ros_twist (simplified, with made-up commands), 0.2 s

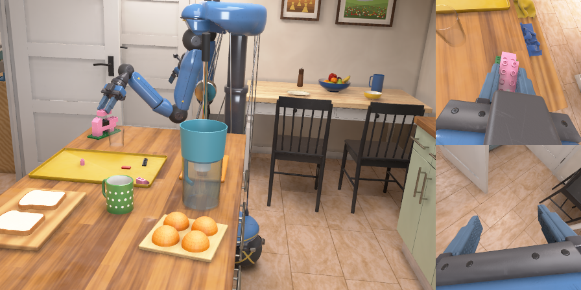R 311 -540 101, 43 -60 -67, -54 -77 34, 94. L 439 467 116, 25 70 -67, 94 -33 0, 30. Base. Camera -237 2289 599, 8 -95 -32, -99 -10 5

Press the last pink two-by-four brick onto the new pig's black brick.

right_twist: {linear: {x: 0.000, y: 0.000, z: 0.000}, angular: {x: 0.00, y: 0.00, z: 0.00}}
right_gripper: {position: 0.094}
left_twist: {linear: {x: 0.001, y: 0.000, z: -0.027}, angular: {x: 0.00, y: 0.00, z: 0.00}}
left_gripper: {position: 0.001}
cmd_vel: {linear: {x: 0.000, y: 0.000}, angular: {z: 0.00}}
